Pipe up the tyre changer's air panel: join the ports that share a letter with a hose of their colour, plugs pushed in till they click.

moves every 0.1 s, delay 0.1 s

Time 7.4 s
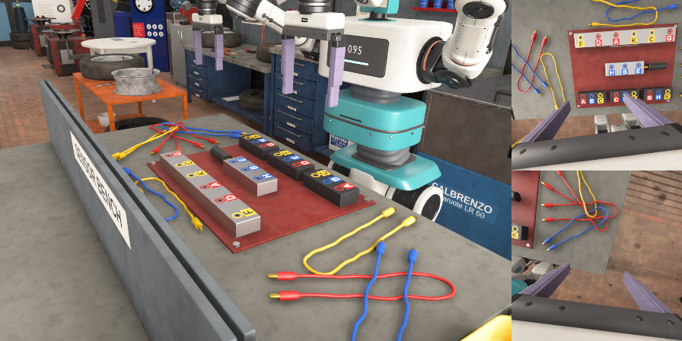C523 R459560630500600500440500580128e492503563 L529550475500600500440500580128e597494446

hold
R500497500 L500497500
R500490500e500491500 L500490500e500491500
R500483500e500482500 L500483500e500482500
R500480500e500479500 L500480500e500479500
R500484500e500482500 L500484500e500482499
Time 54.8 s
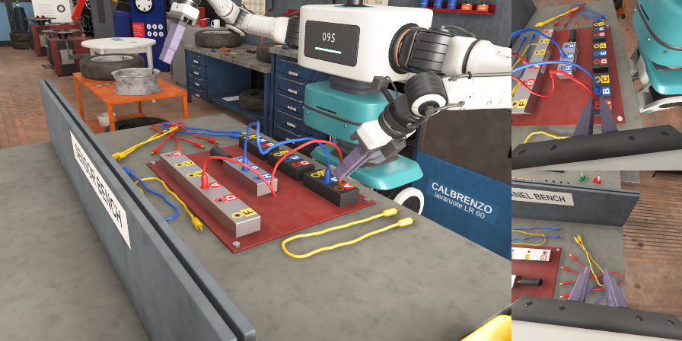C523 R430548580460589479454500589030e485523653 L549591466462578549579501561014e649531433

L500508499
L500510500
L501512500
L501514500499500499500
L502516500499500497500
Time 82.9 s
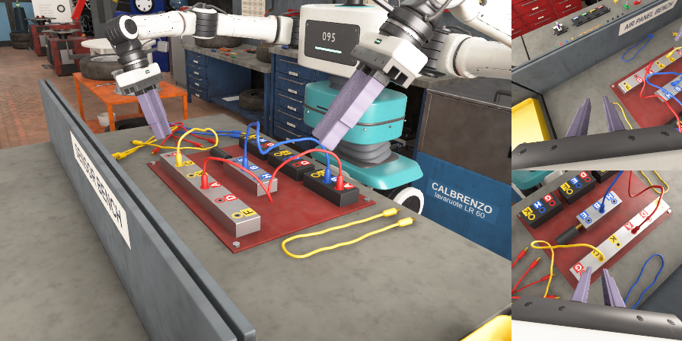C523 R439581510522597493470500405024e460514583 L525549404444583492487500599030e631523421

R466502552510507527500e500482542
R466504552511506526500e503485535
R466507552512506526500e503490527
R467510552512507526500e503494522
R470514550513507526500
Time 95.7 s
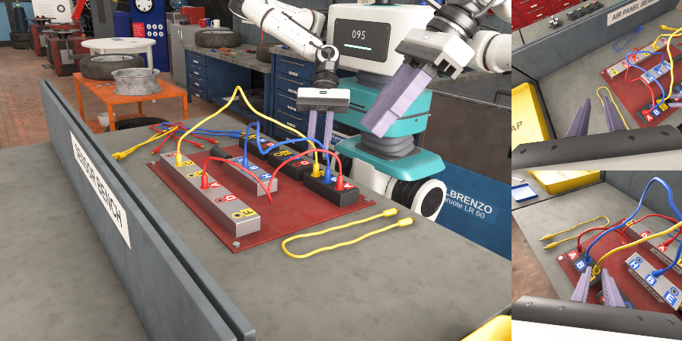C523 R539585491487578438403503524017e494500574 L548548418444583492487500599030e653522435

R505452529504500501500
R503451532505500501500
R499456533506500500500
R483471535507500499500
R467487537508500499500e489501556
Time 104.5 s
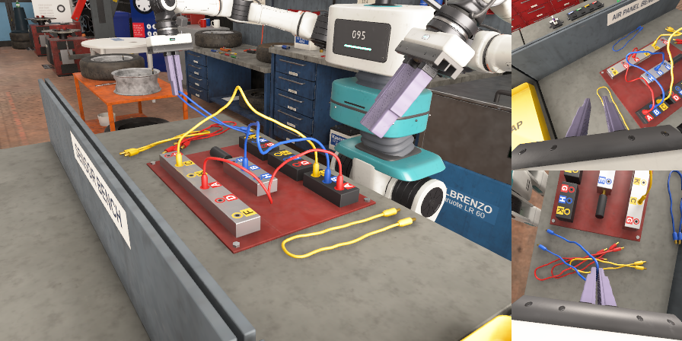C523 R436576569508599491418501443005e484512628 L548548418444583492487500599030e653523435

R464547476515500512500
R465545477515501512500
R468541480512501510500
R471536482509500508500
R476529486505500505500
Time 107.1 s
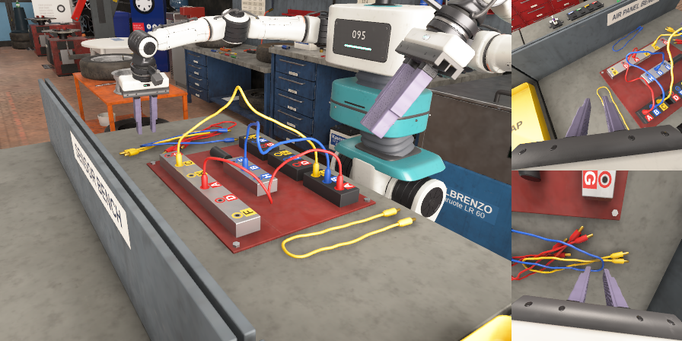C523 R421593554490596524408500461030e483519588 L548548418444583492487500599030e653523435

R535492510509527501500
R535493511509527501500e501492499
R536495512509528500500e501495498
R537496511509528498500e501499497
R537499511509527497500
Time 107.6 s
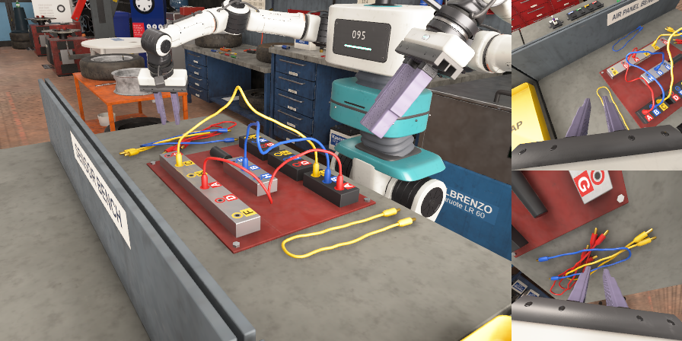C523 R440589560504591542401499512030e484515589 L548548418444583492487500599030e653523435

R537501510509527497500
R538502510509527496500
R538503509508527495500
R537506508507528494500
R536508508507528494500e496508514
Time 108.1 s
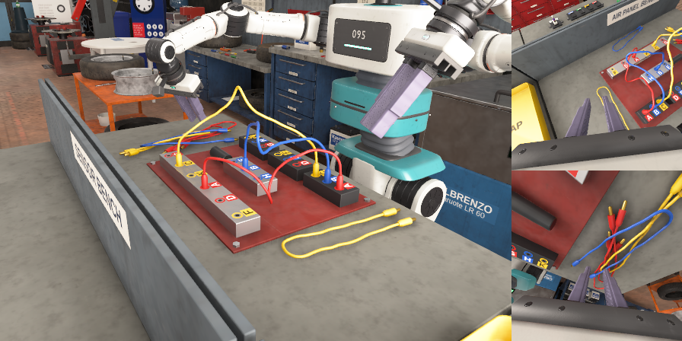C523 R461590565534582546419500559030e482519593 L548548418444583492487500599030e653522435

R534510507506526494500
R532511505505525493500
R527512504504522493500
R520511503503518495500
R513508501502512496500
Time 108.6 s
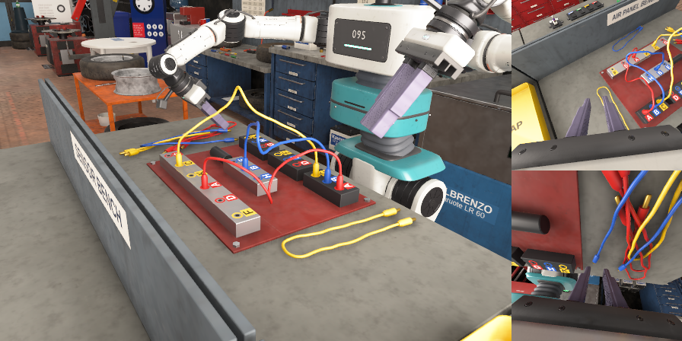C523 R478596568561572532454500589030e481525604 L548548418444583492487500599030e653523435

R507505500501508498500
R503503500500504499500
hold
hold
R500503500500500499500
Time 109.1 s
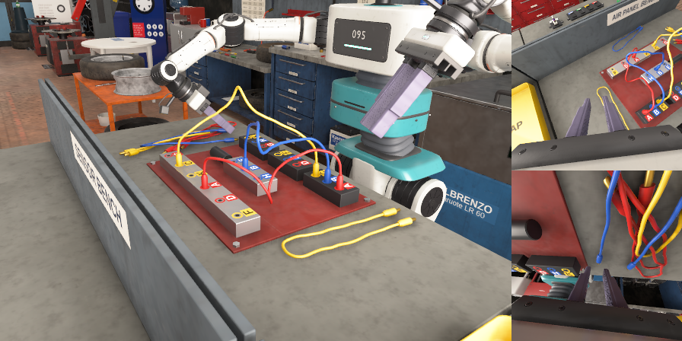C523 R480598569566570526463500593030e480526606 L548548418444583492487500599030e653523435

R500507500501500498500
R500511501502499497500
R499515502502499496500
R499516501501500496500
R500514501501500496500
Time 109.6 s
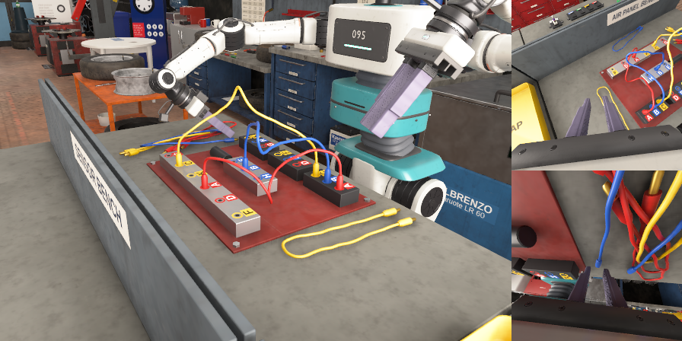C523 R480602569569566528463500593030e481531602 L548548418444583492487500599030e653523435

R500509501
R500506500501499499470
R499503500
hold
hold
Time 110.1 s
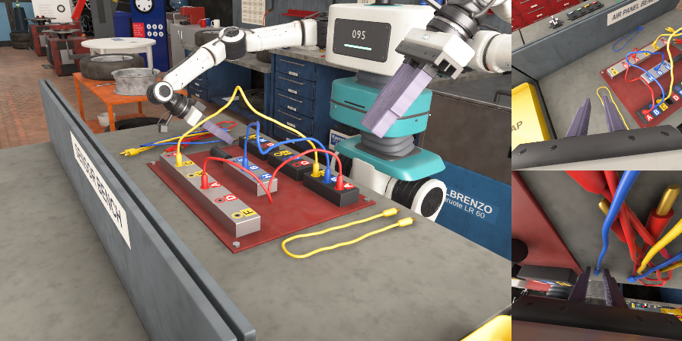C523 R480607569572563529462500593016e482536597 L548548418444583492487500599030e653523435

R500501500500500500500
hold
R500498500
R501486499499501503500e497481511
R500471498497501507500
R500467497495503514500
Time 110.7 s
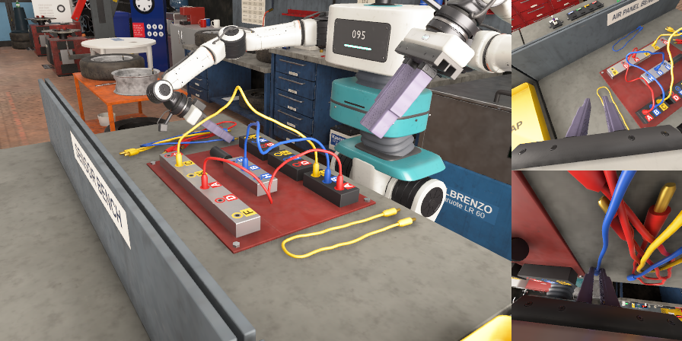C523 R480603569570565528463500593013e481529602 L548548418444583492487500599030e653522435

R502469495493504520500
R505470492491504523500
R508471490491504524500
R512474487491505525500
R516477485492505525500e514473529
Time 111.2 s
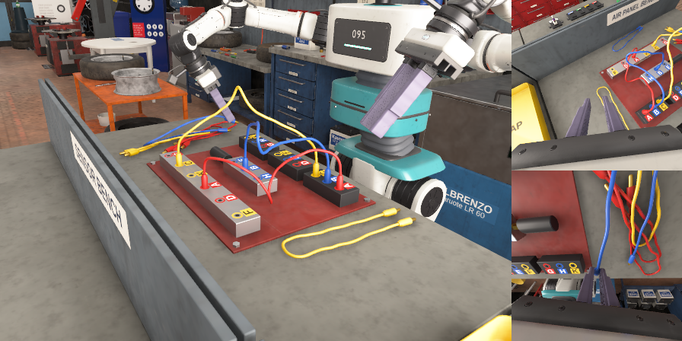C523 R482586565539591513470499595013e485510627 L548548418444583492487500599030e653522435

R519480484493504525500
R521484483494504525500
R523489481494504525500
R524493480494505525500
R523499480494505525500
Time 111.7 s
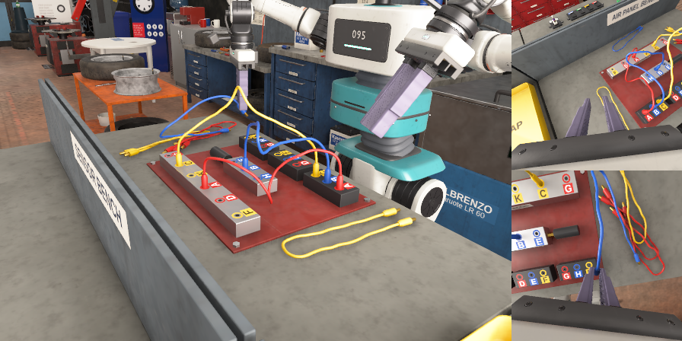C523 R493578555490600499478499598013e490496628 L548548418444583492487500599030e653523435

R522505480495505525500
R518512480496505526500e507473426
R512518482496504525500e513483413
R505521486496503519500e512499428
R499521491497502512500e507510451
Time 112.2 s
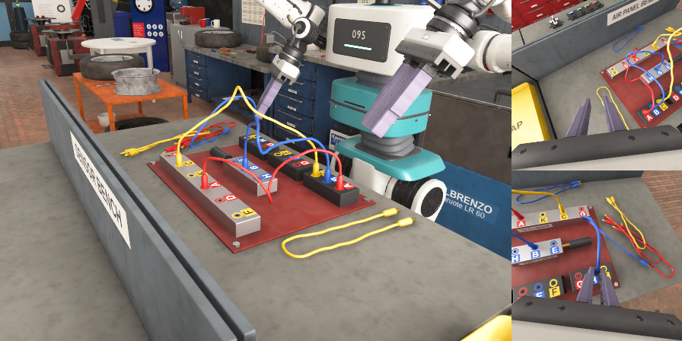C523 R502582546448585494486498599013e493486597 L548548418444583492487500599030e653522435

R495516497498502506500e502511475
R496510499e499507491
R498505500e498503499
hold
hold
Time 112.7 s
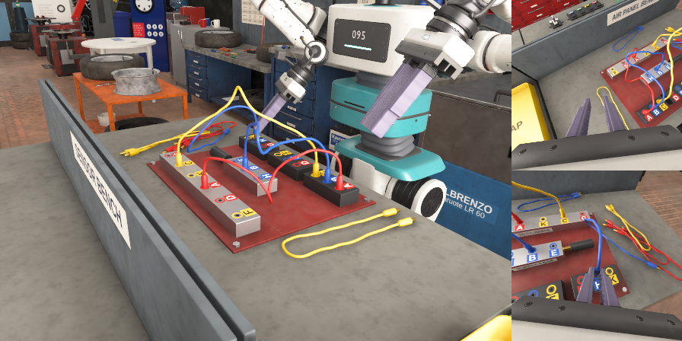C523 R501589543439579493488500599013e495490583 L548548418444583492487500599030e653523435

hold
R500500500
hold
hold
R500503500500500499500
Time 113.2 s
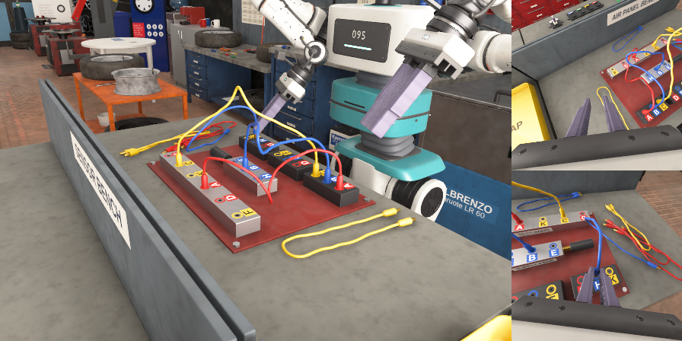C523 R501589543439579493488500599013e495490583 L548548418444583492487500599030e653523435

R499506500
R499508501499500499500
R500509500
R500510500
R500511500e494514496
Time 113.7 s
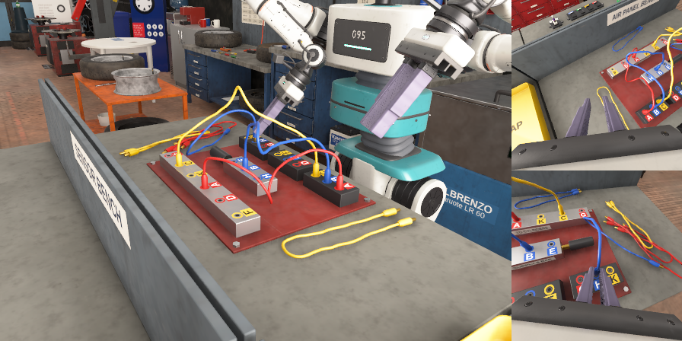C523 R501593543440580492489501599013e493493582 L548548418444583492487500599030e653523435

R501514501501499499500e491519499
R501516502501500497500e491519502
R502517502501500496500
R503517503502500495500
R503516503
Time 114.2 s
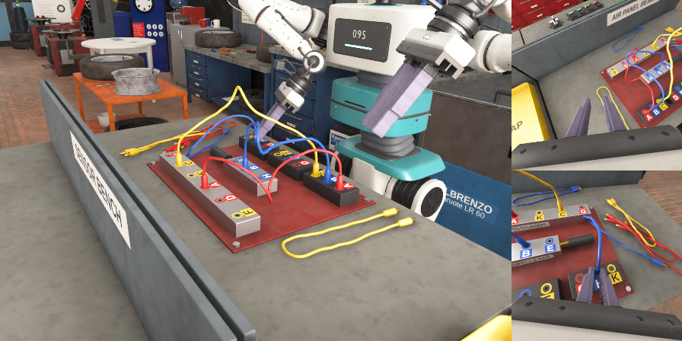C523 R501596543439579492488501599013e491499582 L548548418444582492487500599030e653522435

R502514503
R501507501500500496500
R500499500499500498500
R500497500499500499500
hold
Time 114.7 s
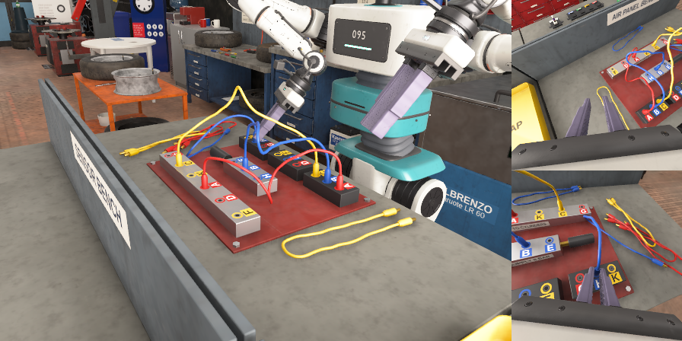C523 R501596543440580492488501599013e491499582 L548549418444583492487500599030e653523435

hold
hold
R500497500500500500512
hold
R500497500500500501500
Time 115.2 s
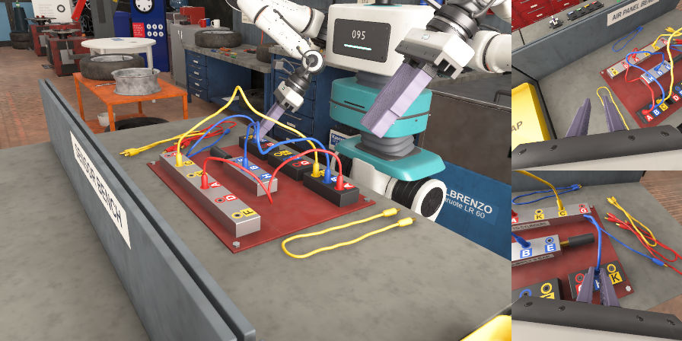C523 R501596543441580492488501599013e490498583 L548548418444583492487500599030e653523435

hold
hold
R503495500
R508488501500500500505
R514477502500500499500
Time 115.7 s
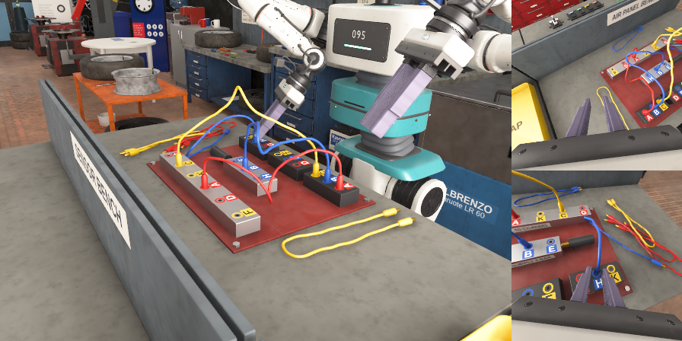C523 R502593544440579492488501599030e491496583 L548548418444583492487500599030e653523435

R517471504501498496500
R511475508504495487500
R505484513506491477500
R499489517506489473500
R496492519507488473500
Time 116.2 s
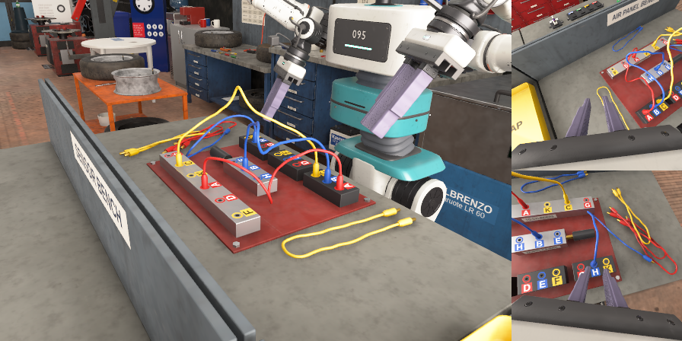C523 R507581549467594493476499597030e488493612 L548548418444583492487500599030e653523435

R493493520508487474500
R491495521509487475500
R489496523511486476500e499516521
R487497525512485477500e498512506
R485499526513484478500e495511496
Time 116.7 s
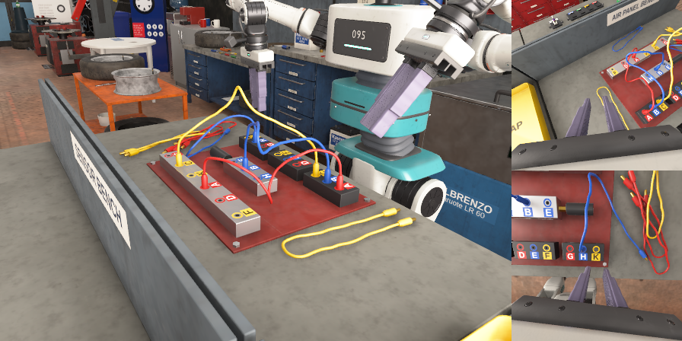C523 R502578561514599508452500588030e487504630 L548548418444583492487500599030e653523435

R483500528514484479500e493510487
R481502530515483480500
R478505530516482482500
R475509531516480485500
R472514531516479487500e494506466
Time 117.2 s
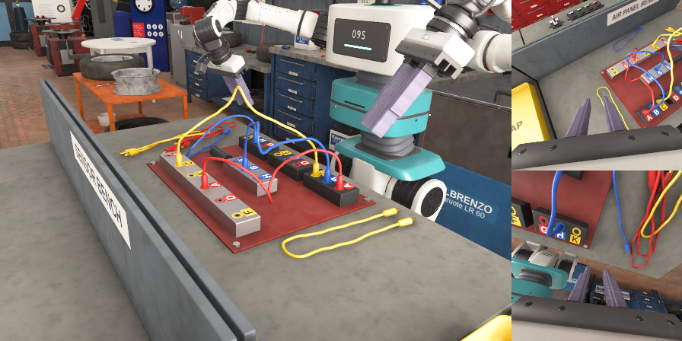C523 R492579576539583539429500571030e484509623 L548548418444583492487500599030e653523435

R471521530516477490500e496505464
R472527527514476493500
R478531521511478496500
R484530514507482498500
R490522508504487499500
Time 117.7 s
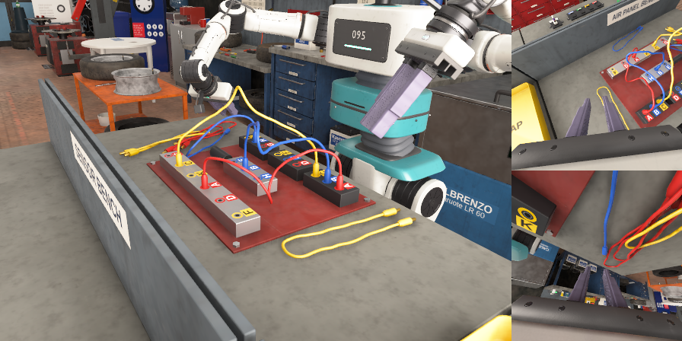C523 R478594590528562573406501535030e481519605 L548548418444583492487500599030e653523435

R495514504502492500500
R498507501500496501500
R499502500
hold
hold
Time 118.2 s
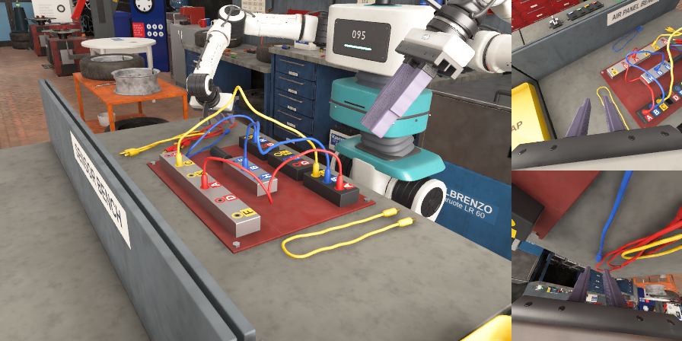C523 R477598591522561576404500528030e481520603 L548548418444583492487500599030e653523435

R499505500
R499511500
R499517499
R499520498499499500500
R499516499e500507495
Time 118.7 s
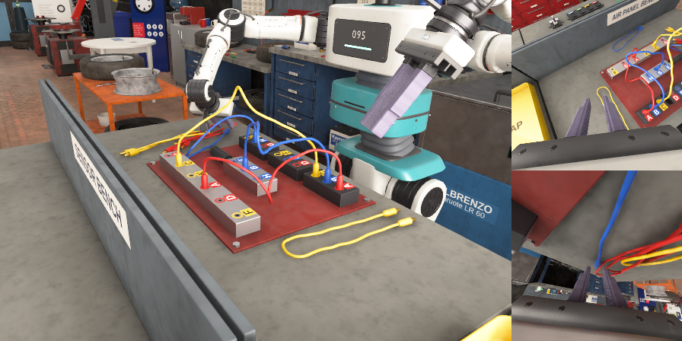C523 R476604591522562576404500528030e481524601 L548548418444583492487500599030e653523435

R500511500499500501470e500502496
hold
R500506500499500500500
hold
R502503500498500499500
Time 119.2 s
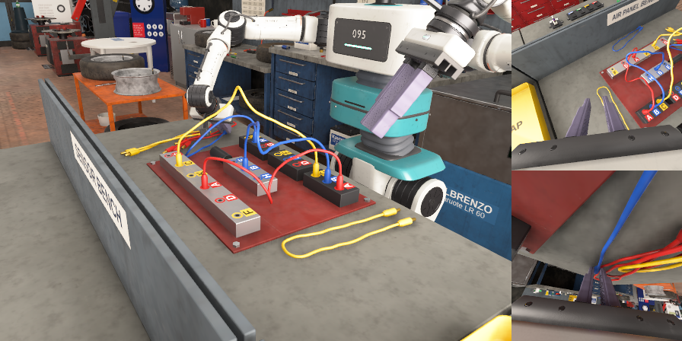C523 R476606591521561576404499528014e481524600 L548548418444583492487500599030e653522435

R501490499495500500500
R501476498492500501500
R500469498485500504500
R499469496478500506500
R499471494475501506500
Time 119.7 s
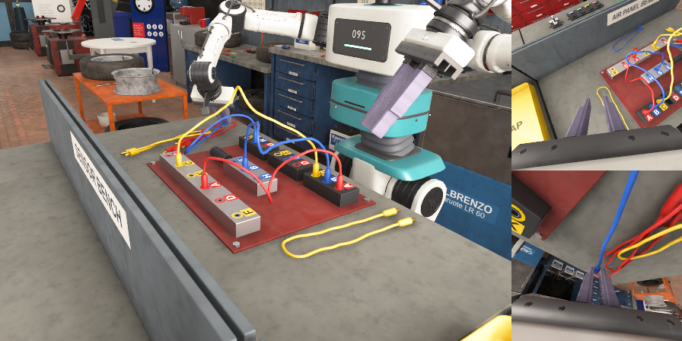C523 R476594589516578560404499527013e482514617 L548548418444583492487500599030e653522435

R498473494476501506500
R498479495482500505500
R499486497488500503500
R500493498494500501500
hold
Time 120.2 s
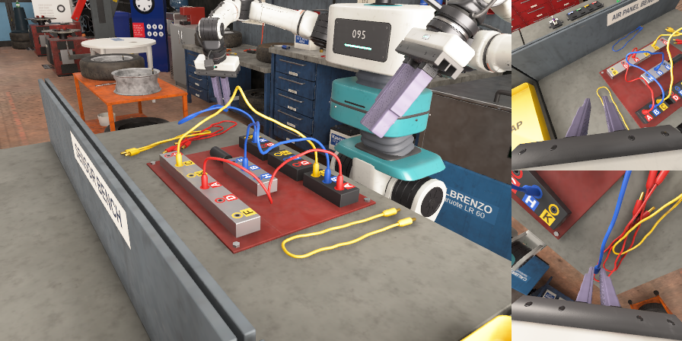C523 R475584587510594534404500528013e487510635 L548548418444583492487500599030e653522435

hold
hold
hold
hold
hold
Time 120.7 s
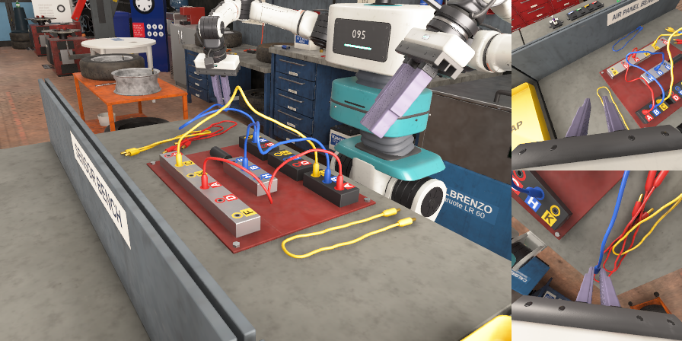C523 R475584587510594534404500528013e488510636 L548548418444583492487500599030e653522435

hold
hold
hold
B505500500
B517500500
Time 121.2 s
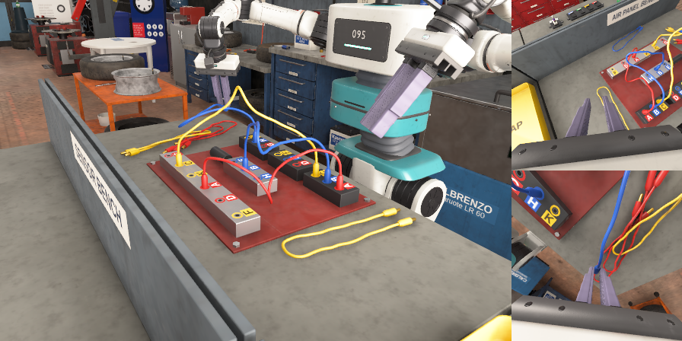C523 R475584587510594534404500528013e487510636 L548548418444582492487500599030e653522435

R499501500 B532500500
B545500500
B550500500
B546500499
B534500499
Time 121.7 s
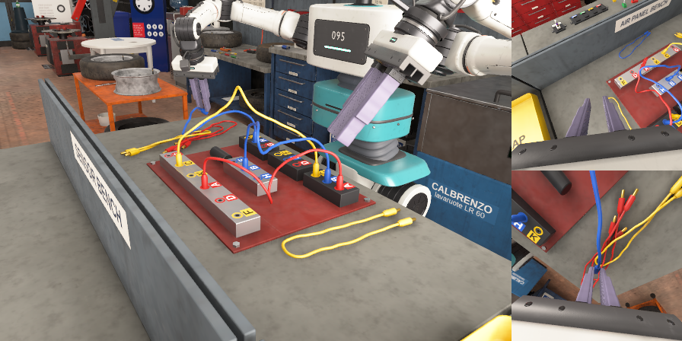C523 R455585575510594534404500528013e468510624 L528549406444583493487500599030e634522423

B518500500
hold
hold
hold
hold
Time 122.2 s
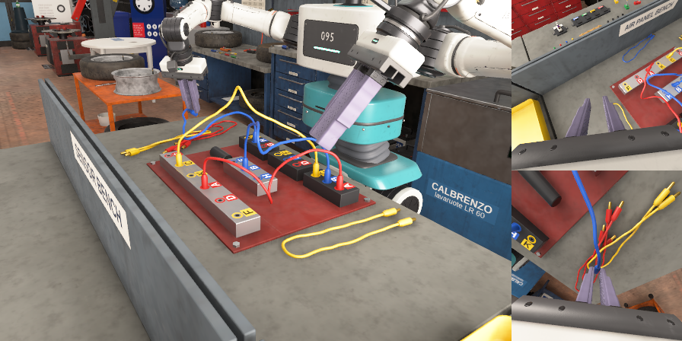C523 R452584573510594534404500528013e464510622 L525548404444583492487500599030e630522420

hold
hold
hold
hold
R500497499500499500500
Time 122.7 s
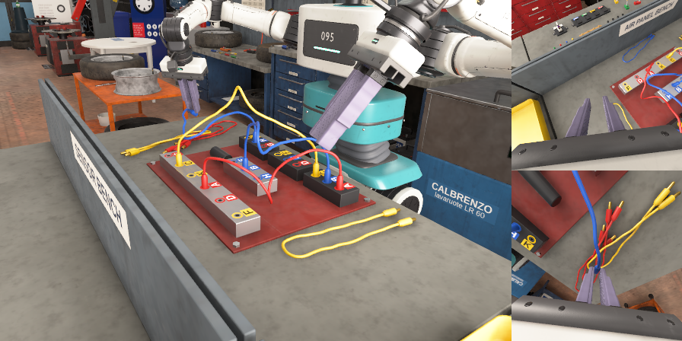C523 R452584573510594534404500528013e464510622 L524548404444583492487500599030e630522420

R501484493501492500500
R503470485502483500500
R506462472502477500500
R509461461501473500500e501467464
R511466453499472499500e503467461
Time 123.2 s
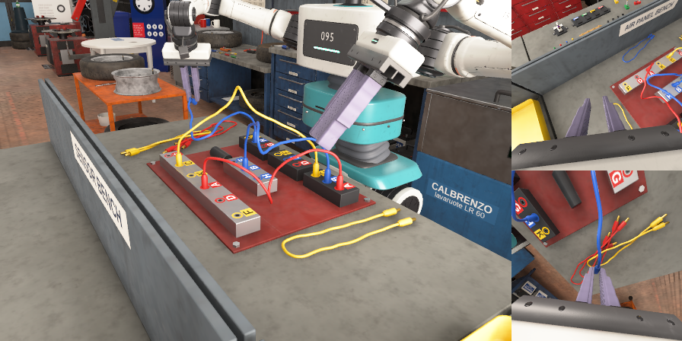C523 R454569561498593537400500495013e464500611 L524548404444583492487500599030e630522420

R513472448497472499500e506471461
R514479445495472498500e508475464
R514483444493473497500e507483467
R515486443491473495500e503493471
R516490443491473494500e501500473
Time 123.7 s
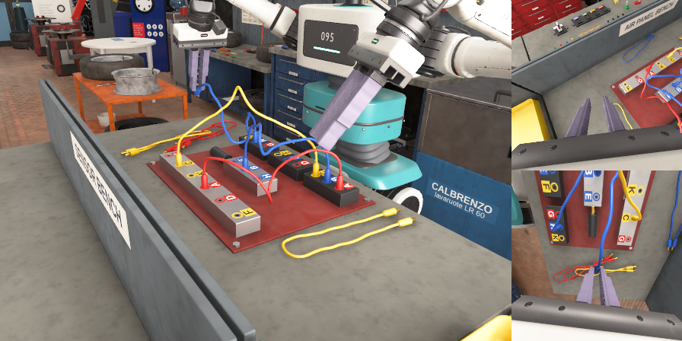C523 R462557531486596523417501445013e467489591 L524548404444583492487500599030e630522420

R516492444491474493500e501503474
R516493445490475491500e500507474
R517494446490476488500e500510474
R518496448491476487500e500513472
R518496450492476486500e502514469
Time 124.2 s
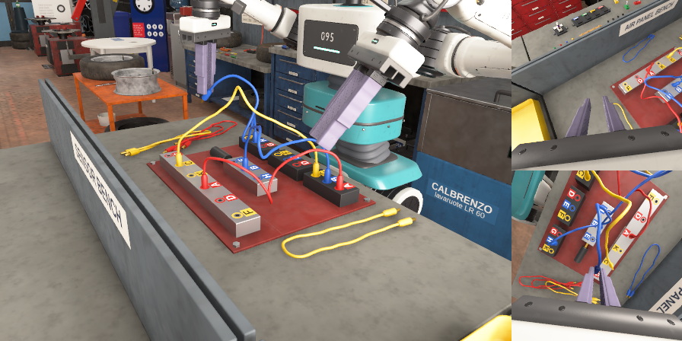C523 R471554501499600502451501413013e467493575 L524548404444583492487500599030e630522420

R518496452492477485500
R519497454493478483500
R519500457495479482500
R520508465497480482500
R521518475498482483500
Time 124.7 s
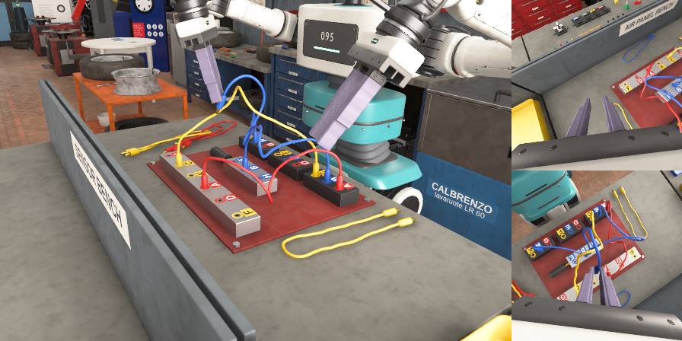C523 R482554478532595499492501400013e474505551 L524548404444583492487500599030e630522420

R523533490499485485500
R525547502500487486500e499532490
R526553508501487487500
R526552508501488487500
R522545507501491490500
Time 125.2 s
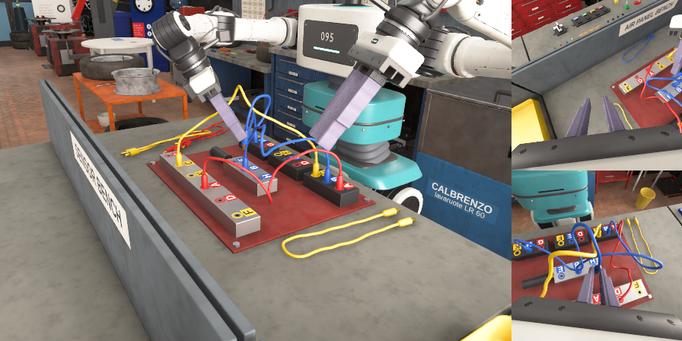C523 R496578477556582511518500402013e476524543 L524548404444583492487500599030e630523420

R517536505501494494500
R511523503500497497500
R506513502
hold
R500501500
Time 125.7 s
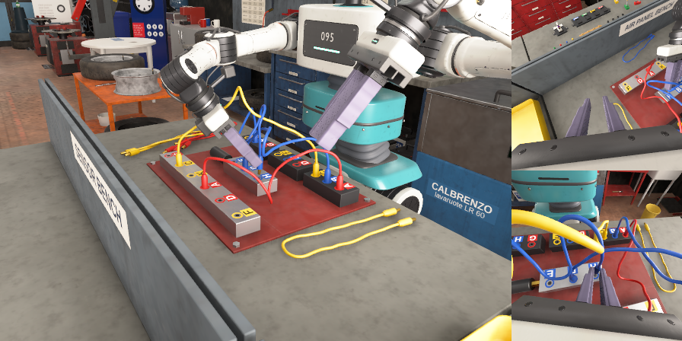C523 R501589479560579515524500403013e476532543 L524548404444583492487500599030e630523420

hold
R500500500
hold
hold
hold
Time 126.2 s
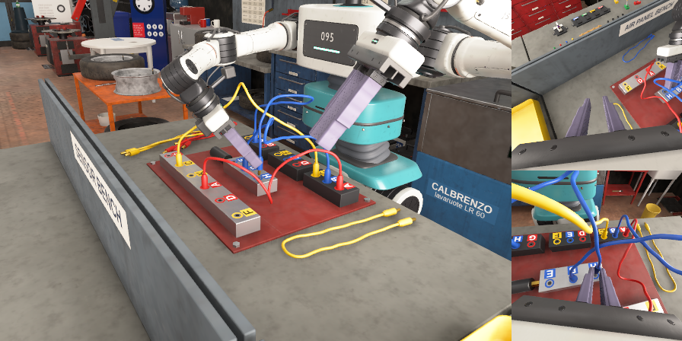C523 R501589479560579514524500403013e476532543 L524548404444583492487500599030e630523420

hold
hold
hold
hold
hold
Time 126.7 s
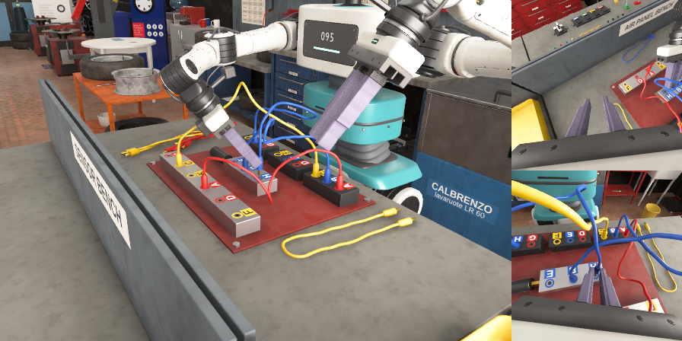C523 R501589479560579514524500403013e476532543 L524548404444583492487500599030e630523420

hold
hold
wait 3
R498501500498500499500
R497502499495500497500
R497503500
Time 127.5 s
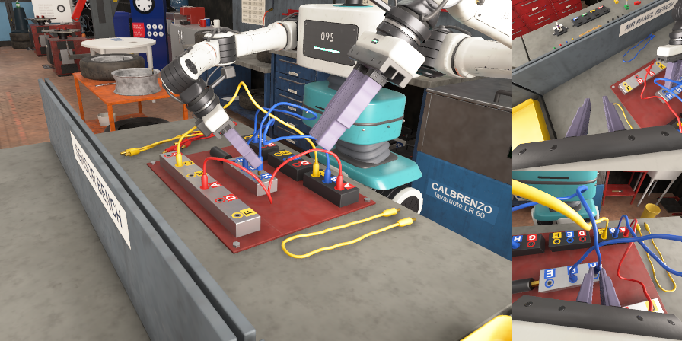C523 R501590479561578513524497403013e475533544 L524548404444583492487500599030e630523420

R499503500
R501505500
R501507500e501501498
R500508500e501501498
R500507500e500501501
